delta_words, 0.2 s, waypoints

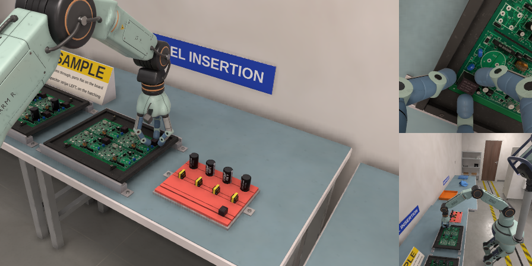R -97 637 961, 2 100 -3, -83 3 56, 24, tips 0 -20 146, 18 10 146, -18 10 146. Base. Camera 682, 2 54 84, 100 -4 0

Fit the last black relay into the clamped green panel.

R right 2 up 14 near 2 cw 1 open 5t500496500i503502500m497502500
